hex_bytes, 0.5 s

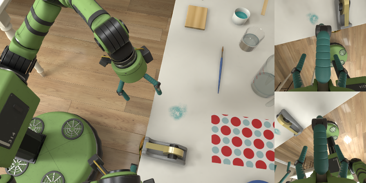R -28 604 3, 0 100 0, -23 0 -97, 102. L 13 622 304, 33 94 -12, -1 -13 -99, 102. Camera 1604, -1 90 43, 100 1 0

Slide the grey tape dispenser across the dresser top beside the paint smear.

800800800800800800001739C63B20714B545C1000
